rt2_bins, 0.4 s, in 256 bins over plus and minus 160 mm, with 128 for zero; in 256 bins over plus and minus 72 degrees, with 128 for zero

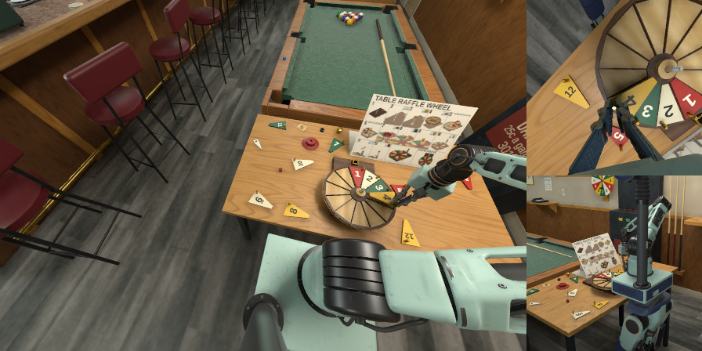R 376 -303 105, -1 2 -100, 47 88 1, 9. Base. Camera -14 151 750, 50 12 -86, 24 -97 0

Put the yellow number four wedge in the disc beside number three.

0 129 127 125 128 128 128 255 128 128 128
